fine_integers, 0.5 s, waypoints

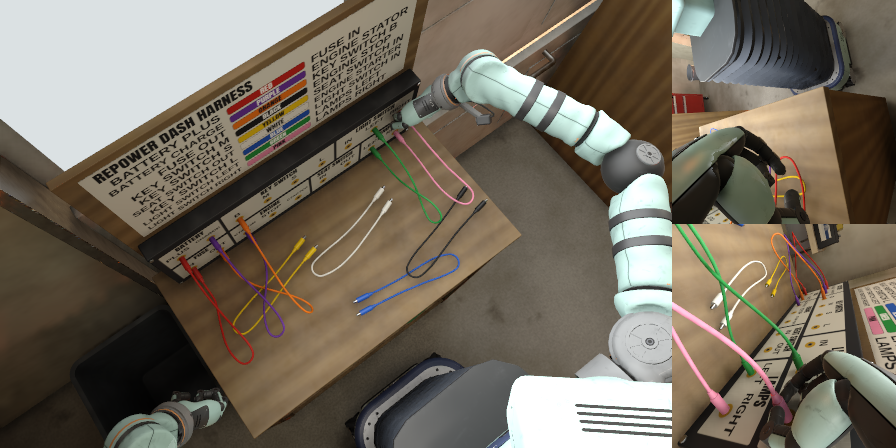R 653 -269 120, 45 -6 -89, 12 99 -1, 3, tips 17 28 89, 15 49 93, 6 38 53. L 446 344 143, 60 3 -80, 52 74 42, 10, tips 14 -23 90, 14 -56 91, 5 -36 63. Base. Camera 302 155 1075, 25 -18 -95, -59 -81 0
65283,-26859,12001,1587,26706,-501,253,1690,2829,8931,1545,4906,9298,554,3780,5281,44566,34378,14341,8978,23643,3367,1043,1434,-2298,9029,1444,-5559,9120,534,-3643,6268,0,0,0

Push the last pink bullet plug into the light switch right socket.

62734,-26511,15466,2294,26507,-1380,2566,1377,1101,9189,1333,6715,9127,554,3765,5809,44516,34295,14398,8976,23629,3380,1042,1405,-2334,9009,1390,-5564,9117,498,-3656,6263,-21,4,-4
